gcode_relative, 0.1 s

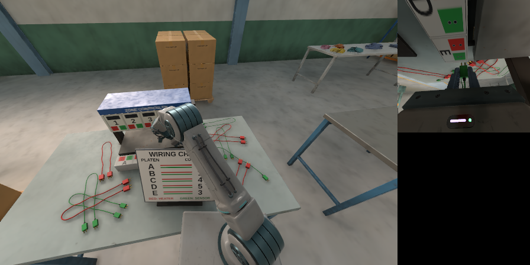R 558 234 116, 12 -63 -77, 98 18 0, 19. Base. Camera 5 152 765, 71 1 -70, 1 -100 0

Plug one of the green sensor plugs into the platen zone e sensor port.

G91 G1 X-0.1 Y0.4 Z-1.4 A0.0 B0.0 C0.0 S0.4
